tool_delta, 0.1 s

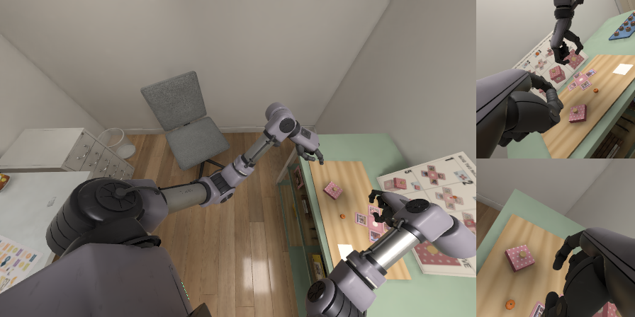R 500 603 134, 0 100 0, 28 0 96, 18, tips 15 23 109, 23 69 110, 5 43 75, -11 40 66, -27 37 59. L 265 547 320, 22 97 -9, -91 24 34, 0, tips 32 -78 94, 26 -110 122, 5 -40 64, -11 -37 59, -27 -36 54. Base. Camera 796, 0 87 50, 100 0 0

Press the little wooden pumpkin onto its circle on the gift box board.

R500500521500500500499t500500500i500500500m500500500r500501500l500500500 L500505520t500500500i500499499m500501501r500500500l500500500 B500500500
